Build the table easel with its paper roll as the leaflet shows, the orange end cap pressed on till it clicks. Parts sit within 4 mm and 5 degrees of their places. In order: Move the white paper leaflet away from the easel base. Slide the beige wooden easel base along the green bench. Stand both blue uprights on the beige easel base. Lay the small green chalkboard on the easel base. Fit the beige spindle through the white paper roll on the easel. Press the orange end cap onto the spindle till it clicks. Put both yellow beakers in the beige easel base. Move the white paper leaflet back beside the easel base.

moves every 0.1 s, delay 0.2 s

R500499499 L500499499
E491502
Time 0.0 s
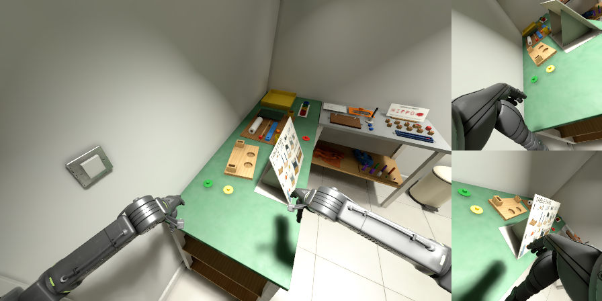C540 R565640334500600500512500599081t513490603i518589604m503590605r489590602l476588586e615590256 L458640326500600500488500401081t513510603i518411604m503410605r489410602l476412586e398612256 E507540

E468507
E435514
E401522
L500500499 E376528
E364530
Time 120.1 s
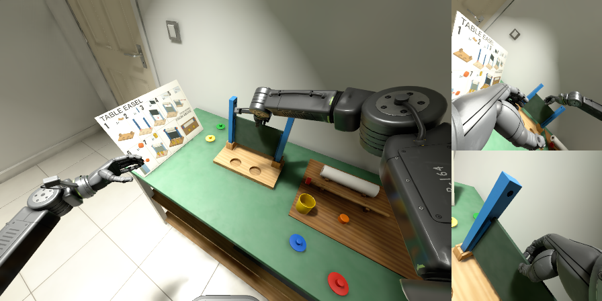C545 R534606390506599509527490596017t515535603i518566605m503563605r489561602l477565592e572544306 L434598327600500500500500400062t513498604i517423605m503424606r490423602l477422590e386600230 E500545

Rt499481500i500510500r500513500l500510496
Ri500506499m500506500r500507500l499506497
Rm500499500r500501500
Ri500499500m500497500l499500500
Ri500499500m500496500
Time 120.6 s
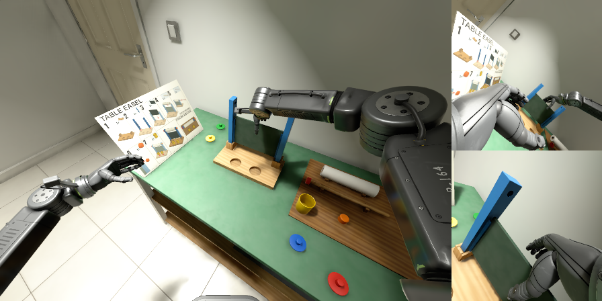C545 R534606390506599509527490596075t513498605i518586605m503586605r489583602l477582589e572544306 L434598327600500500500500400062t513498604i517423605m503424606r490423602l477422590e386600230 E500545

Ri500501499
Ri500500499
R501497499i500501499
R501486498i500501499
R499474495i500503498
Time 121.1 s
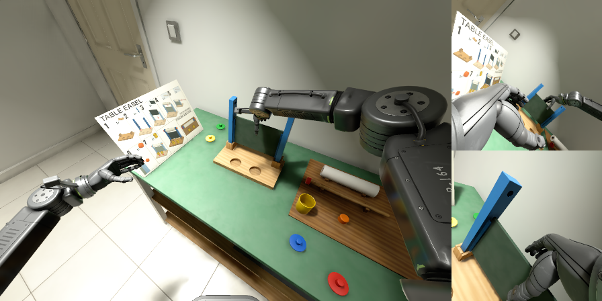C545 R534606390506599509527490596071t512497605i518580607m503582605r489582602l477581589e572544306 L434598327600500500500500400062t513498604i517423605m503424606r490423602l477422590e386600230 E500545

R493469481i500503498
R485470464i500504498e510473491
R479474448i500504498e512471489
R479478439499499500500i500504498e515471487
R487482433498495500500i500503498e524475483
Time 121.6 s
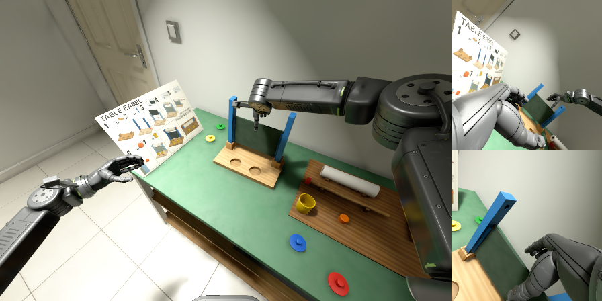C545 R531597384506599509527490596070t512497605i517579607m503581605r489582602l477581589e575538305 L434598327600500500500500400062t513498604i517423605m503424606r490423602l477422590e386600230 E500545

R500486431497490500500i500503498e536480478
R517491432496485501500i500503498e551487470
R531494435496481501500i500504498e562494462
R540497437495478502500i500504498e567501454
R544498439495477502500i500504498e568508447
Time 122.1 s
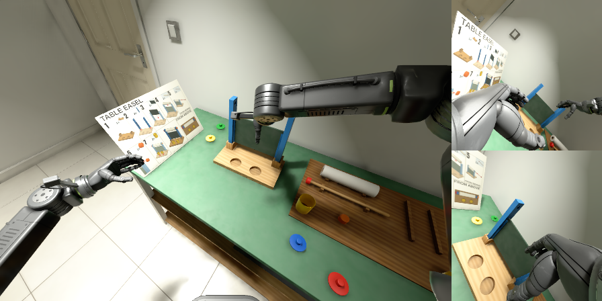C545 R530591358505600508516492598070t512497605i517578607m503581605r489582602l477581589e586528297 L434598327600500500500500400062t513498604i517423605m503424606r490423602l477422590e386600230 E500545

R544499441495477502500i501504498e564515442
R542499444495478501500i501504498e558519439
R536500452495480501500i501503498e547521444
R528499462496484501500i500503498
R518500475497490501500i500503498
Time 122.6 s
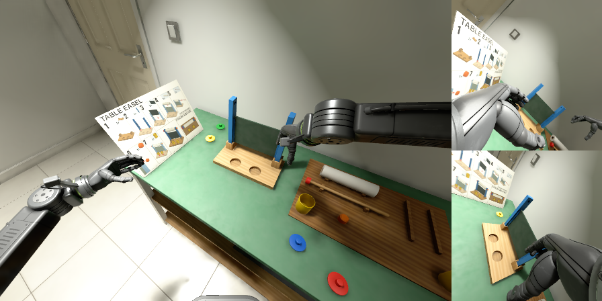C545 R546590335501600503486497599070t512497605i518579607m503581605r489582602l477581589e612531277 L434598328600500500500500400062t513498604i517423605m503424606r490423602l477422590e386600230 E500545

Ri500504498
R504500494499498500500i500504498
Ri500504498
Ri500504498
Ri500503498
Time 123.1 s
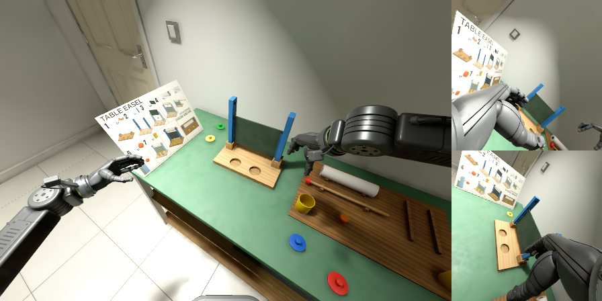C545 R551590327500600500475500597070t512497605i517579607m503581605r489582602l477581589e621537264 L434598328600500500500500400062t513498604i517423605m503424606r490423602l477422590e386600230 E500545

Ri500503498 B499497496
Ri500503498 B497490484
Ri500504498 B495481468
Ri500504498 B492471452
Ri500504498 B489464440
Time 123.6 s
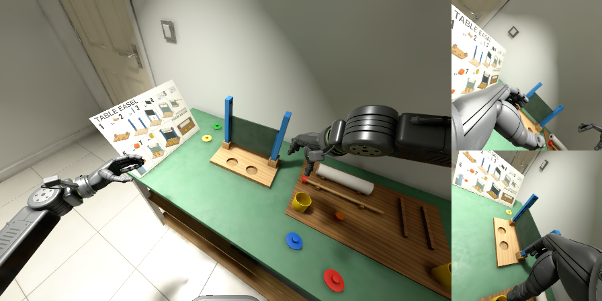C545 R552590327501600500475500597070t512497605i517578607m503581605r489582602l477581589e621537265 L434599328600500500500500400062t513498604i517423605m503424606r490423602l477422590e386600229 E500545

Ri501504498 B487459433
R501499498i501504498 B487458431
Ri501503498 B487460434
Ri500503498 B489465441
Ri500503498 B491472452
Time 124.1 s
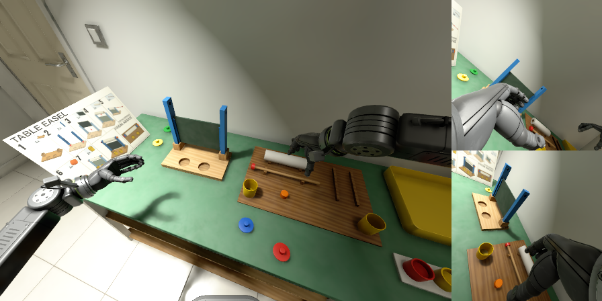C545 R551590327500600500475500597070t512497605i518579607m503581605r489582602l477581589e617537267 L434598327600500500500500400062t513498604i517423605m503424606r490423602l477422590e382600227 E500545

Ri500504498 B494481467
Ri500504498 B497491484
Ri500504498
Ri500504498
Ri500503498
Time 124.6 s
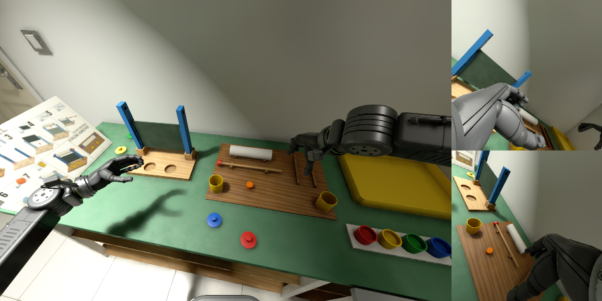C545 R551590328500600500475500597070t512497605i518579607m503581605r489582602l477581589e619537265 L433598328600500500500500400062t513498604i517423605m503424606r490423602l477422590e384600231 E500545

Ri500503498
Ri500503498
Ri500504498
Ri500504498
Ri500504498
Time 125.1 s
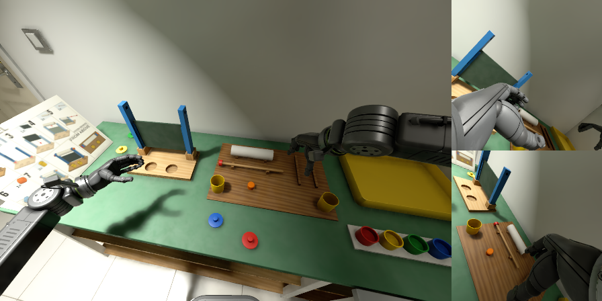C545 R551590327500600500475500597070t512497605i517578607m503581605r489582602l477581589e621537264 L434598328600500500500500400062t513498604i517423605m503424606r490423602l477422590e385600230 E500545

Ri501504498
Ri501504498
Ri501503498
Ri500503498
Ri500503498
Ri500504498
Ri500504498 Lt500502500i501497501m500498500r500503500
Ri500504498 Lt500507500i501494501m501494500r500520495l501512503
Ri500504498 Lt500510499i502492500m501490500r501539477l503532497
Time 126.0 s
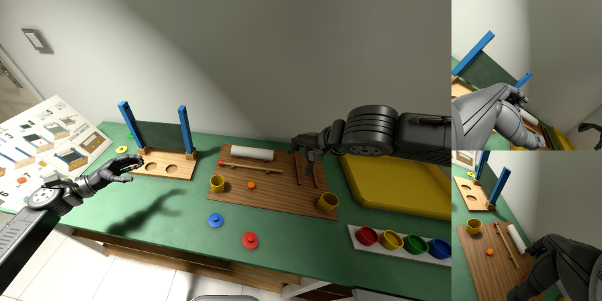C545 R552590327500600500475500597070t512497605i518579607m503581605r489582602l477581589e621537264 L434598328600500500500500400062t513498604i517423605m503424606r490423602l477422590e386600230 E500545

Ri500503498 Lt500510499i502491499m502489500r502539463l506546476
Ri500503498 Lr502523460l504533459
Ri500503498 Ll501513465
Ri500504498 Ll499500481
Ri500504498 Lr500500496l500500496
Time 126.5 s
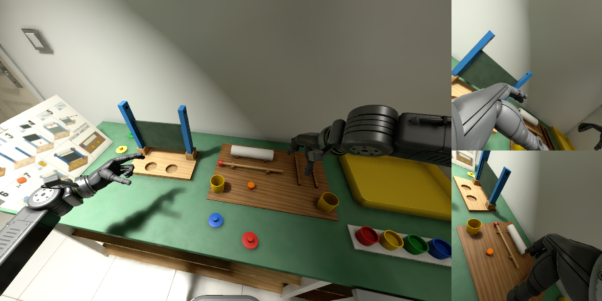C545 R552590327500600500475500597070t512497605i517578607m503581605r489582602l477581589e621537264 L434598328600500500500500400081t513510603i520412605m505411606r492466563l483469562e386600230 E500545

R500501502i500504498 L503500501500500502500t500496501i500504500m500504499l501500497
R498504509500502500500i501504498 L511502507501501507500t500491501i500510500m500510499
R495508518500504500500i501504498 L520505514501501513500t500489501i500511500m500511500
R493512527500506500500i501503498 L528507521502502518500t500487500m500513500
R491516533500507500500i500503498 L534509525502502522500t500489500i500508499m500513500
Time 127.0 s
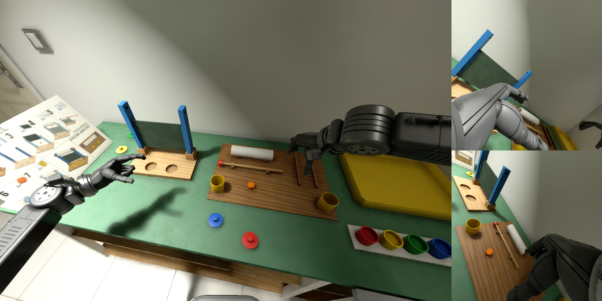C545 R551591329500600500475500597070t512497605i517579607m503581605r489582602l477581589e621537265 L435599329600504499499501400073t513504605i520420607m505417605r492466556l482467551e385600231 E500545

R490517538501507500500i500503498 L537510527502502525500t500489500i500511500m500512500
R489518540501508500500i500504498e475498535 L538510527503502526500t500487500i500512500m500512500
R489519541501508500500i500504498e473500535 L538510527503502527500t500498500i500501500m500501500
R489520542501509500500i500504498e470501535 L538510527503502527500t500491499i500503500m500503499r500500499l500500499
R489520542501509500500i500504498 L539511528503502527500t500499500i500504500m500503500r500499500
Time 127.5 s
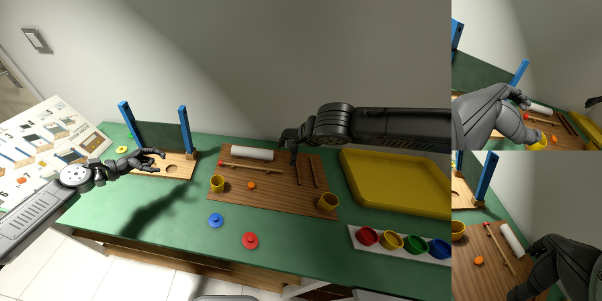C545 R548597343500600499485501599070t512497605i518579607m503581605r489582602l477581589e613535277 L449604339594534496495502400039t513487605i520435605m505436605r492466555l482467550e382593245 E500545

R489519543501509500500i500503498 L540511528503501527500t500496500i500505500r500500501
R489519543501508501500i500503498 L541511529503501527500t500499500i500501500m500501500r500500501
R489519543501508501500i500503498 L541510529503501527500t501488498i500505499m500504499r500500499l500500499
R489520542501508500500i500504498e465514529 L541510529503502527500t500500499i500501500m500501500r500500499l500500501
R489519542501509500500i500504498e462514528 L542510529503502527500t500492498i500505499m500505499r500500499l500500499
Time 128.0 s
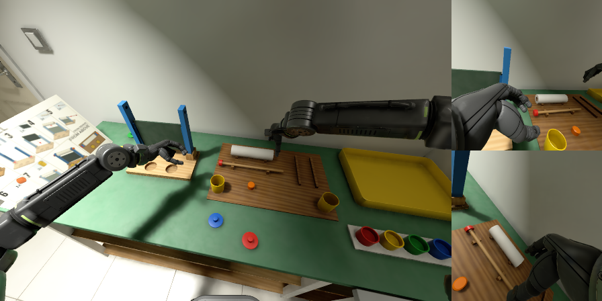C545 R543605360500600499497501600070t512497605i517578607m503581605r489582602l477581589e601537290 L465610350576565495491503400033t513483604i520438605m505438605r492466556l482467550e387589264 E500545

R489519542501509500500i500504498e461515526 L542510528503502527500t499504501i500499501m500499501r500500501l500500501
R489519543501509500500i501504498e459520525 L542511528503502526500i500499500
R489519543501509500500i501503498e457522523 L542511528503502526500m500498501
R489521541501508500500i501503498e455525521 L542512527503502526500
R490524537501507500500i500503498 L542512527503502527500
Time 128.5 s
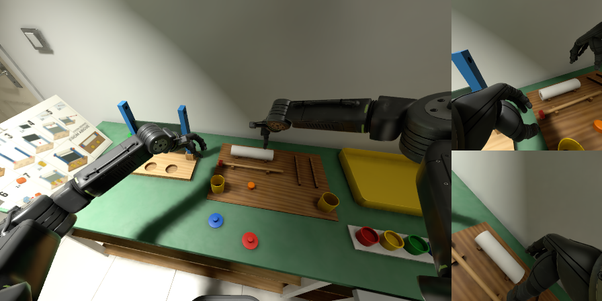C545 R539614378500600499509501600070t512497605i517579607m503581605r489582602l477581589e587543300 L480616362548588496486503401028t512480604i520440605m505440605r492466556l482467550e403591284 E500545

R492528531501506500500i500504498 L542514527503502526500
R494531523501505500500i500504498 L542518527503502526500
R497533515i500504498 L538525524503502524500
R499534507i500504498 L529536517503502518500
R500532502501501500500i500504498 L519544510502501512500
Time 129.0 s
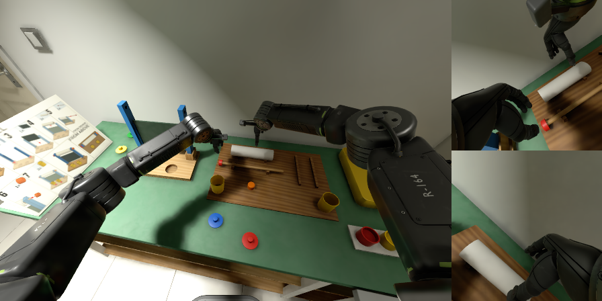C545 R535624391500600499517501598070t512497605i518579607m503581605r489582602l477581589e571553307 L495622373514599498483500401029t512481604i520439605m505439605r492466556l482467550e426587299 E500545

R499528500i500503498 L510546504
R499521499i500503498 L504540500
R499513498i500503498 L501526498
R500506498i500504498
Ri500504498
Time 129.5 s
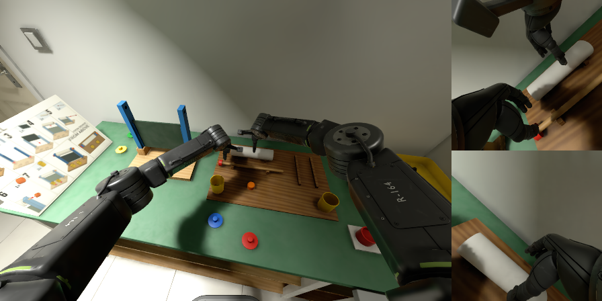C545 R535636393500600499518501598070t512497605i517578607m503581605r489582602l477581589e565562308 L501638377500600500482500402029t512481604i520439605m505439605r492466556l482467550e442589302 E500545

Ri500504498
Ri501504498
Ri501503498 L499499499
Ri501503498
Ri500503498
R499498498i500504498 L499498499
Ri500504498
Ri500504498
Ri500504498
Ri500504498
